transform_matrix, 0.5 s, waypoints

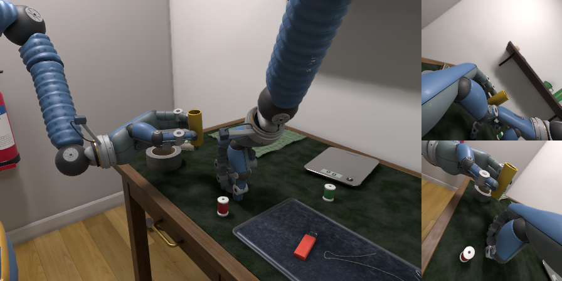R 686 -158 26, 0 0 -100, 50 87 0, 33, tips 26 46 198, 42 103 200, 11 105 199, -18 69 89. L 652 -32 171, 51 -86 2, -86 -50 -12, 30, tips 26 -46 198, 41 -102 200, 11 -101 199, -19 -69 90. Camera 94 -585 482, 69 60 -40, 65 -76 0
right matrix: -0.866 0.500 -0.001 0.686 0.500 0.866 0.003 -0.158 0.003 0.002 -1.000 0.026; gripper: 0.033; thumb: 0.026 0.046 0.198; index: 0.042 0.103 0.200; middle: 0.011 0.105 0.199; ring: -0.018 0.069 0.089
left matrix: -0.111 -0.856 0.505 0.652 -0.044 -0.504 -0.863 -0.032 0.993 -0.118 0.018 0.171; gripper: 0.030; thumb: 0.026 -0.046 0.198; index: 0.041 -0.102 0.200; middle: 0.011 -0.101 0.199; ring: -0.019 -0.069 0.090

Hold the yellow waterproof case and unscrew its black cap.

right matrix: -0.873 0.488 -0.002 0.687 0.488 0.873 0.004 -0.157 0.004 0.003 -1.000 0.026; gripper: 0.032; thumb: 0.026 0.044 0.198; index: 0.042 0.104 0.199
left matrix: -0.110 -0.856 0.505 0.652 -0.041 -0.504 -0.863 -0.032 0.993 -0.116 0.020 0.172; gripper: 0.015; thumb: 0.030 -0.077 0.188; index: 0.039 -0.085 0.195; middle: 0.010 -0.088 0.193
